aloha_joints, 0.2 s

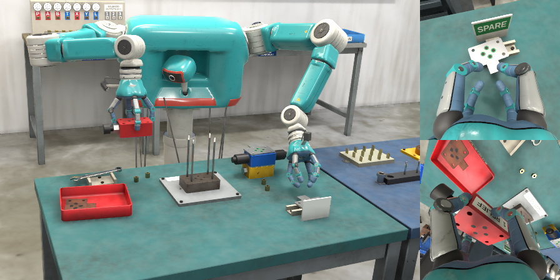R joints 77 56 -60 103 -97 92 142, 498 -213 218, 19 2 -98, -18 98 -1, 84, tips 0 -49 123, 11 0 123, 0 48 122, -54 0 123. L joints 97 52 -134 104 11 -39 -95, 575 291 58, 73 -3 -68, 44 -74 51, 37, tips 0 25 123, 25 0 123, 0 -25 123, -25 0 123. Torso joints 470. Base. Camera 1976 -309 707, -92 20 -34, 19 98 5
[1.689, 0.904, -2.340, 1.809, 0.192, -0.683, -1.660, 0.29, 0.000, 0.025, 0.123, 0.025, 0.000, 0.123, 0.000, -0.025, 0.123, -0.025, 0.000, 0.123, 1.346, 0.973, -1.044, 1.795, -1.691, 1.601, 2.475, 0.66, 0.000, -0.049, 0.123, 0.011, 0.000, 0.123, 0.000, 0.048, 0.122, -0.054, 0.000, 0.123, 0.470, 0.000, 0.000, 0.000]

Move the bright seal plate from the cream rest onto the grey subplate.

[1.689, 0.906, -2.340, 1.810, 0.191, -0.684, -1.659, 0.29, 0.000, 0.025, 0.123, 0.025, 0.000, 0.123, 0.000, -0.026, 0.124, -0.025, 0.000, 0.123, 1.348, 0.975, -1.043, 1.800, -1.692, 1.602, 2.479, 0.55, 0.000, -0.012, 0.113, -0.028, 0.003, 0.087, 0.007, -0.006, 0.096, -0.007, 0.006, 0.110, 0.470, 0.000, 0.000, 0.000]
